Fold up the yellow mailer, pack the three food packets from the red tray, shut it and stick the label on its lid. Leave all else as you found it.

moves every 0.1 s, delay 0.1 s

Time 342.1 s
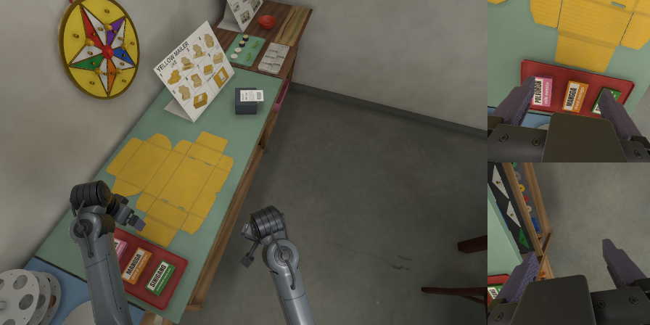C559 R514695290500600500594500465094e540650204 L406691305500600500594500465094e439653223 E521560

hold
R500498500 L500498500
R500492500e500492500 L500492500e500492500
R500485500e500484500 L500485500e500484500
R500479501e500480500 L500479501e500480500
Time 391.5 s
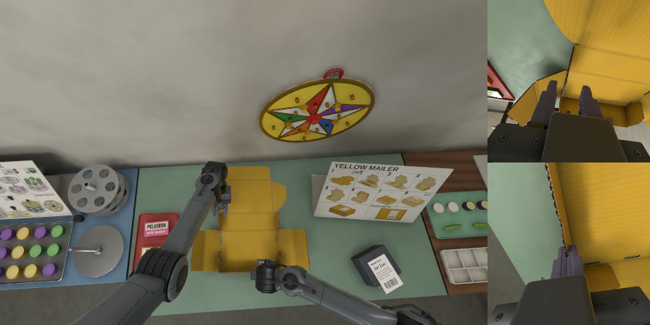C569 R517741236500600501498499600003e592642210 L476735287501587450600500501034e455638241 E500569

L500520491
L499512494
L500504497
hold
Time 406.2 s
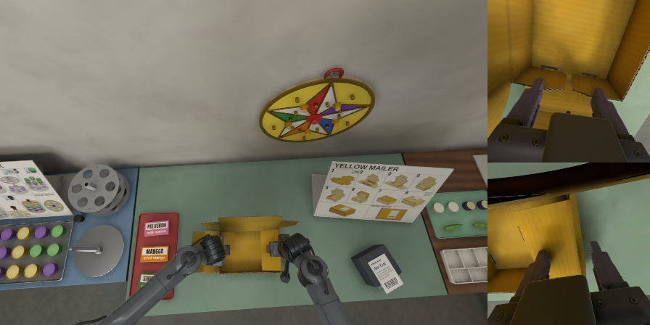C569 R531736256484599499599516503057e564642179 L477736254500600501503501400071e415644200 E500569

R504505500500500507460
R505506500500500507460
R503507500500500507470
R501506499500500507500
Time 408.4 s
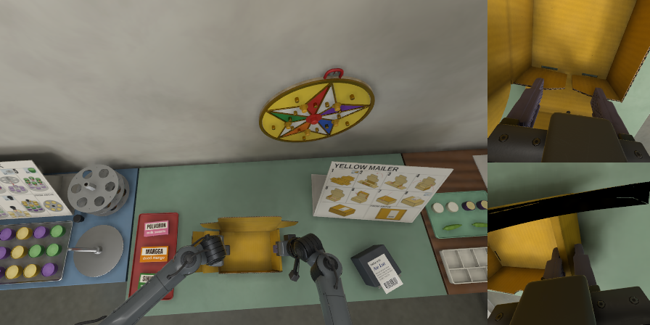C569 R533742256469595499595531503018e556643181 L477736254500600501503501400071e415644200 E500569

hold
R500510498
R500510498499500500492
R501508498499500496500
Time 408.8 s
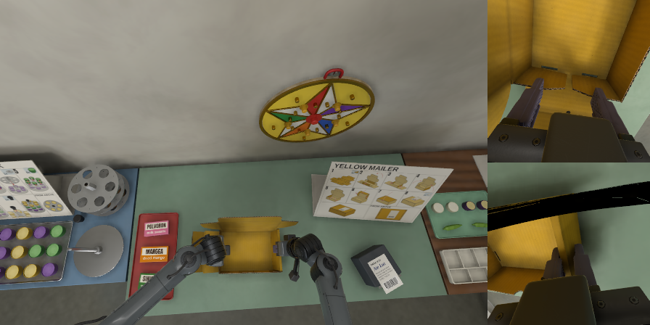C569 R533742256469595500595531503018e556643181 L477736254500600501503501400071e415644200 E500569

R501505498500500491500
R502502498500500489500
R501500498500500491504
R501500498500500495500
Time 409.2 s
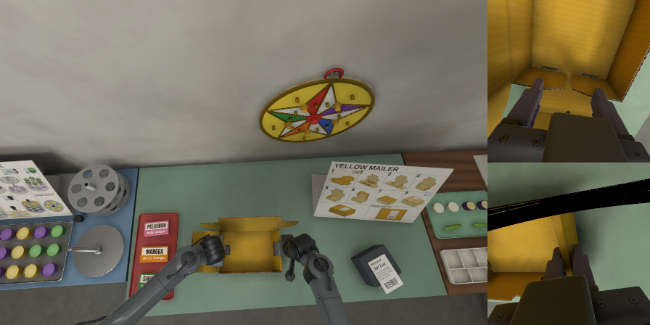C569 R533742256483599500598517503015e562643180 L477736254501600501503501400071e415644200 E500569

hold
hold
hold
hold
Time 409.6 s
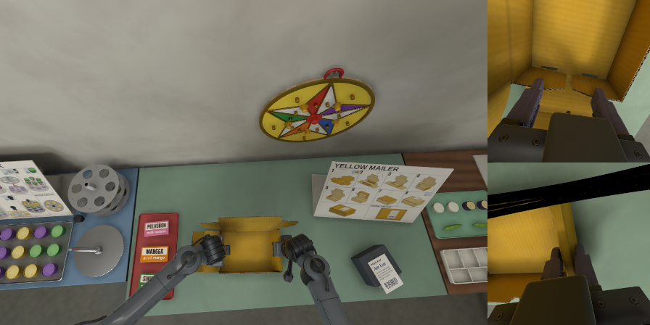C569 R533742255484599500599516503021e563643180 L477736254501600501503501400071e415644200 E500569

R501500500500500498500
R502498501500500493500
R503497501500500488500
R503496500500500485500
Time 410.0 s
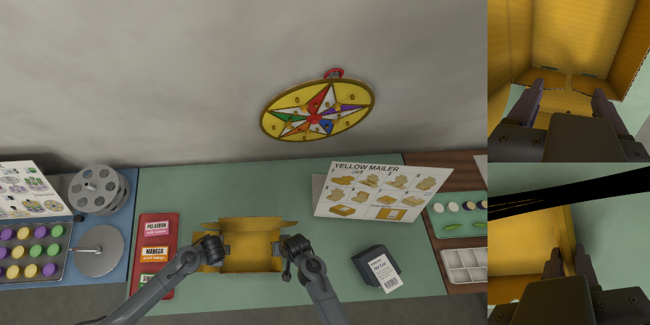C569 R534741256493600500600507503021e568643182 L477736254501600501503501400071e415644200 E500569

R503496499501500486500
R503497499501500491500
hold
hold
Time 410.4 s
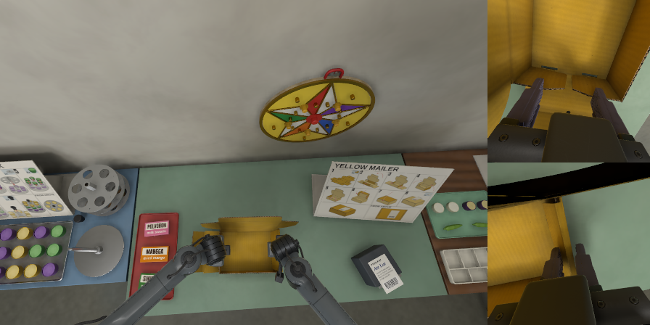C569 R534740256507600501600493503021e576644188 L477736254501600501503501400071e415644200 E500569

R502501500499500500492
hold
hold
R501500500500500500492
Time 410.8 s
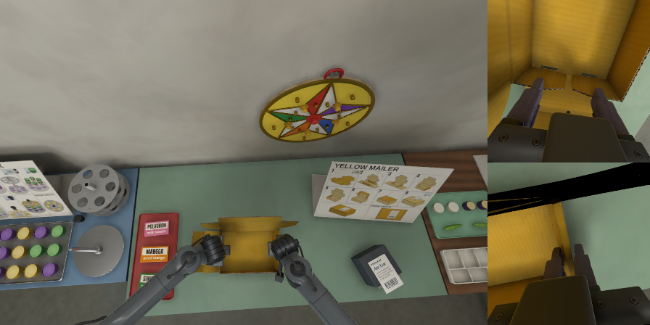C569 R534740256507600500600493503014e575644188 L477736254501600501503501400071e415644200 E500569

R501500500500500500494
R502500500500500500495
hold
hold
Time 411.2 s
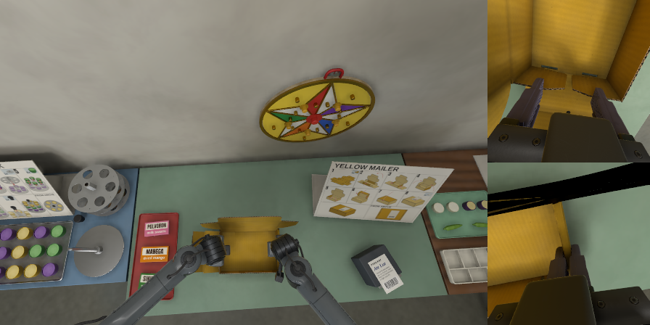C569 R534740256507600500600493503009e575644188 L477736254501600501503501400071e415644200 E500569

R502501499500500499497
R502503499500500499497
R502506499500500500497
R501507499
R501509499
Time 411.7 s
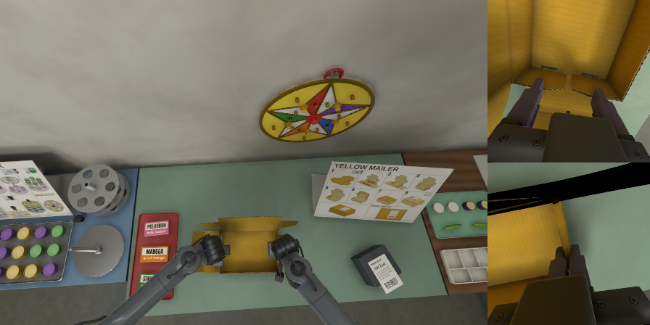C569 R534740256506600500600494503009e575644188 L477736254500600501503501400071e415644200 E500569

R501511499
R501512499500500500500
R501513499
R501514499
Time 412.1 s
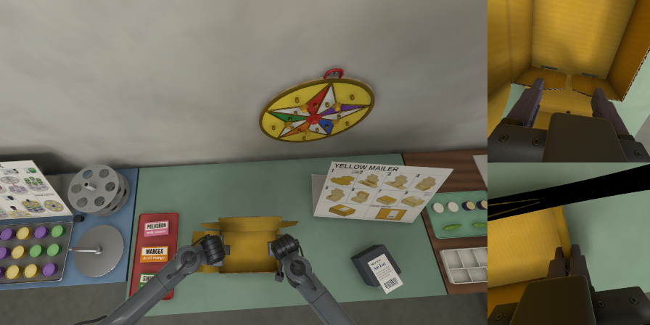C569 R534742256506600500600494503010e574644188 L477736254500600501503501400071e415644200 E500569

R501514499500500497500
R502514499500500493500
R502514499
R502514499
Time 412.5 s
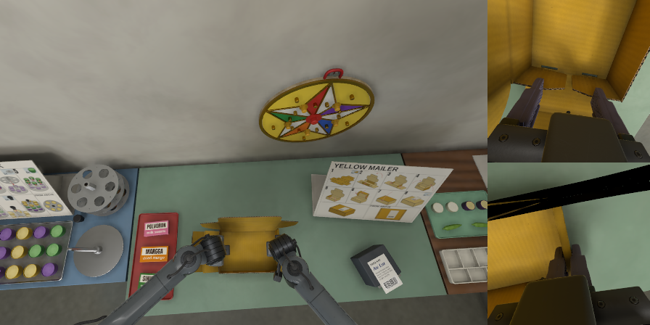C569 R534742256511599501599489502011e576645192 L477736254500600501503501400071e415644200 E500569

hold
hold
R502515499500500496500
R502515499500500494500
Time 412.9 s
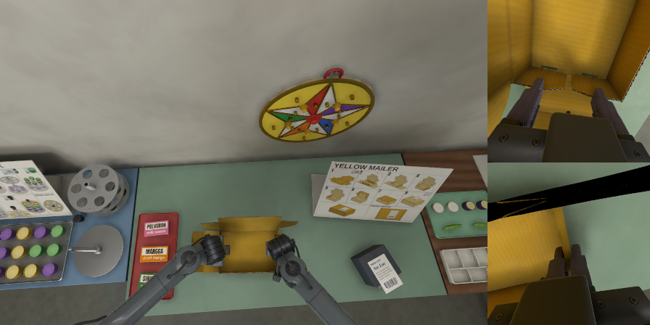C569 R534742256511599501599489502011e576645193 L477736254500600501503501400071e415644200 E500569

hold
R502515499
hold
hold
R502514499 L497494497499499500500
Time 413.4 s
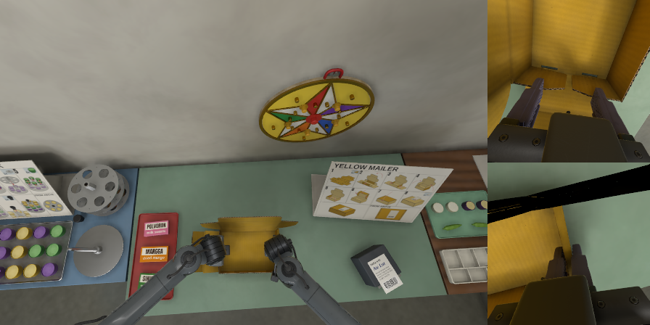C569 R534742256515599501599485502012e577645194 L477736254500600501503501400071e415644200 E500569

R502513499500500500500 L496480495499497500496
R502513499500500501500 L491471495500487500500
R502512499 L485470495500477500492
R501511499500500501500 L481474493500470500500
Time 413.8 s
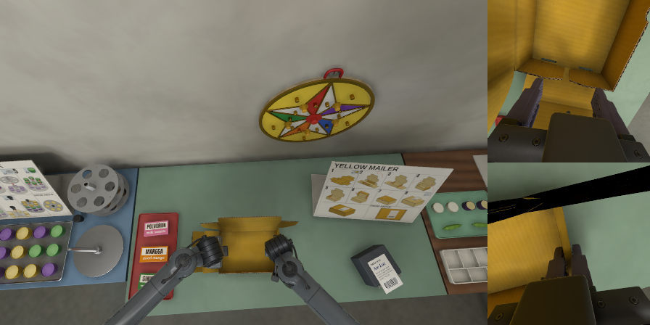C569 R534742256514599501599486502012e576645193 L474727252500600500517500401072e415642190 E500569

R501510499 L479477494500466500494
R501509499500500501500 L477481495500464501500
R501508499500500501500 L475485497500465501500
R501508499500500501500 L471491500500465500500
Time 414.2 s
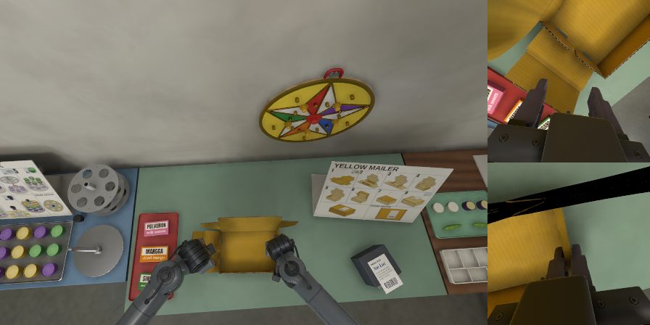C569 R534742256511599501599489502011e576645191 L465717249500600500563500422061e417638175 E500569

R501507499500500501500 L467498502500465500500
R501506499500500501500 L465503505500466500500
R501505499500500501500 L462506507500466500500
R501504499500500501500 L461507507500465501500
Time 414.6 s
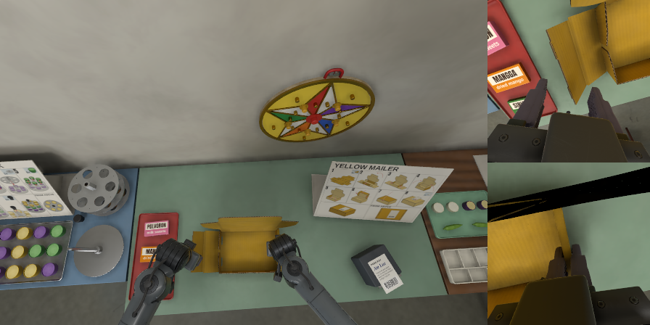C569 R534742256509600501600491502011e575645190 L450717251501600500594499466061e430636166 E500569

R501504499500500501500 L464507506500467501500
L478505504500480501500
R501503499 L493502502
R501503499500500500500
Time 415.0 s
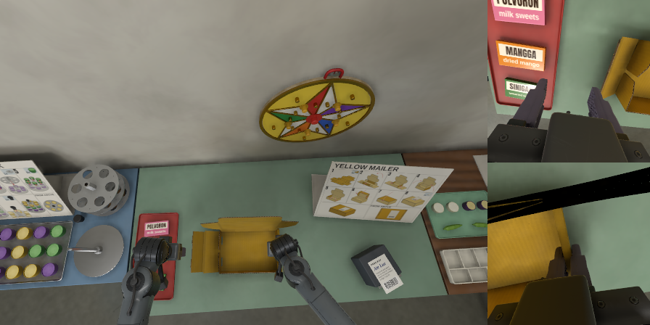C569 R534742256507600500600493502011e574644189 L438719252500600500600500504061e438637166 E500569

hold
hold
hold
hold
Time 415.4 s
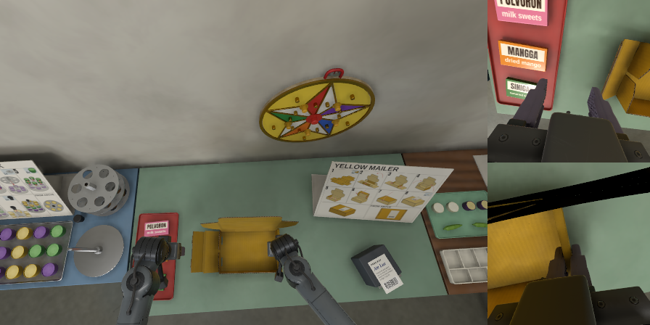C569 R534742256507600500600493503011e574644189 L438719253500600500600500503061e438637166 E500569

L500501499
L501502499
hold
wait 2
L502511500
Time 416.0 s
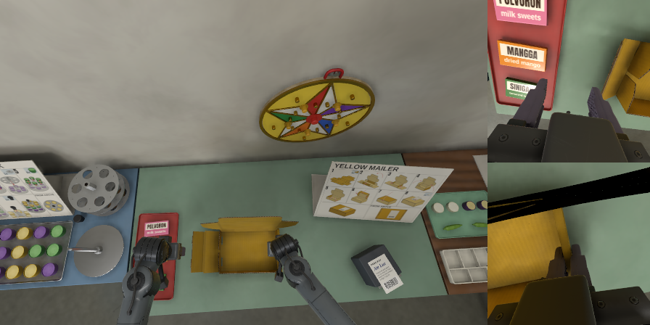C569 R534742256507600500600493503011e574644189 L438719252500600500600500503061e437637166 E500569

L505522500
L506526500
L508523501
L516510501
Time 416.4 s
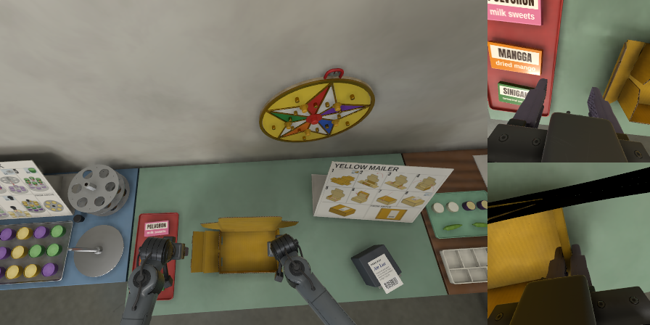C569 R534742256507600500600493503011e574644189 L440728253500600500600500503061e435639170 E500569

L524495500
L527489500
L529489500
L529491501
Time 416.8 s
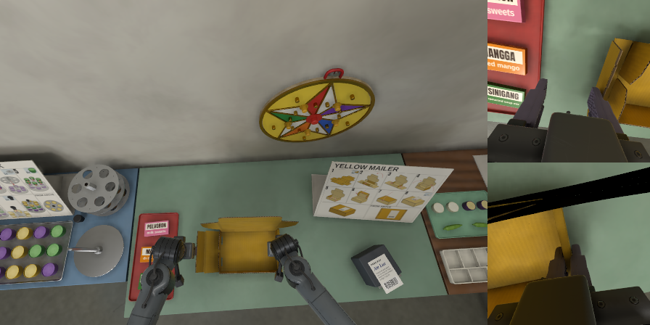C569 R534742256507600500600493503011e574644189 L448727253500600500600500503061e432639170 E500569

L529493501
L530496500
L531498500
L531502500
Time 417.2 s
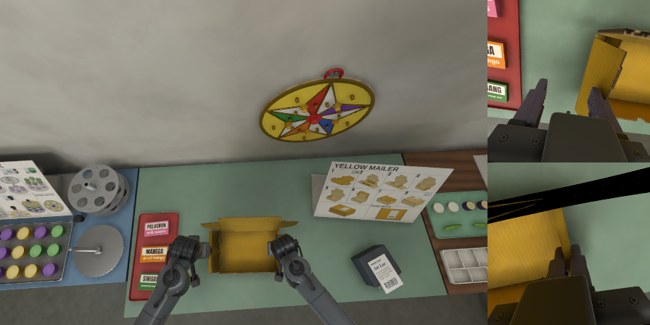C569 R534742256507600501600493503011e574644189 L463724253500600500600500503061e426641177 E500569

L529506500
L526513500500500499500
L523518501500500497500
L517518501500500495500
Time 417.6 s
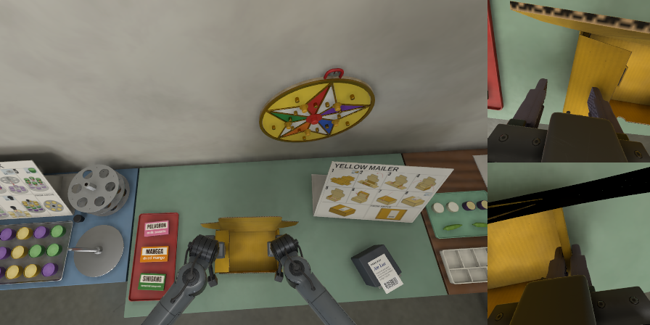C569 R534742256507600501600493503011e574644189 L474726254500600500600500503061e428643182 E500569

L510516500500500493500
L506516499500500492500
L505516499500500492460
L502512500500500492460
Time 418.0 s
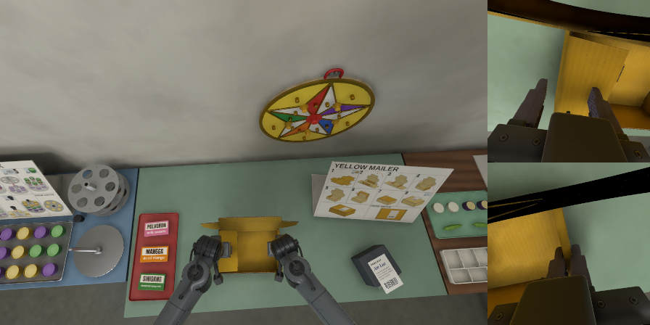C569 R534742256507600501600493503011e574644189 L480735254511599500599489503061e442642178 E500569

L499508499500500492460
L496506500501500493500
L496506499501500493460
L497506499500500493463
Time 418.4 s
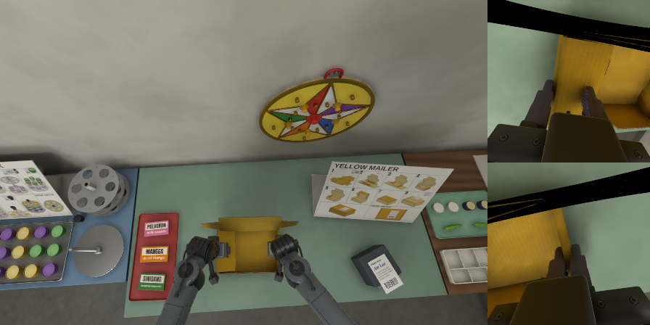C569 R534742256507600501600493503011e574644189 L479738254523597501597477503030e450641176 E500569

L499506499500500493500
L501505499500500495500
Le499501503
hold
